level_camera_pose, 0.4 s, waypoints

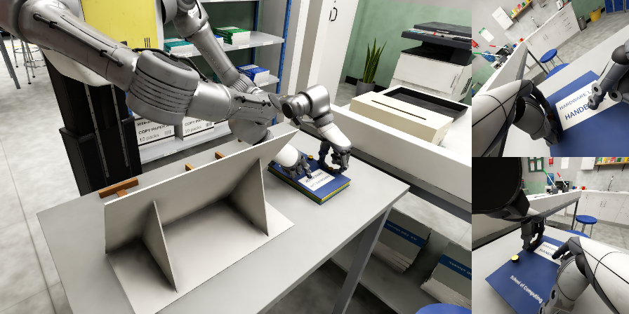R 198 527 757, 29 85 44, 81 2 -59, 75, tips 8 -13 132, 16 110 135, 7 47 81, -11 43 72. L 325 537 765, 3 100 -2, -71 4 70, 6, tips 17 -35 123, 19 -67 124, 7 -47 80, -11 -43 71. Base. Camera 565, 2 55 84, 100 -4 0
R550632439529585544581502441075t500500500i500500500m500500500r500500500 L581634441503600498429504570006t500500500i500500500m500500500r500500500 B500500500

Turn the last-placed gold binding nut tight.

R549635439529585544581503442061t501507502i496487502r501500500 L582635441500600497509503600000t500494498i500506498m500500499r500499499
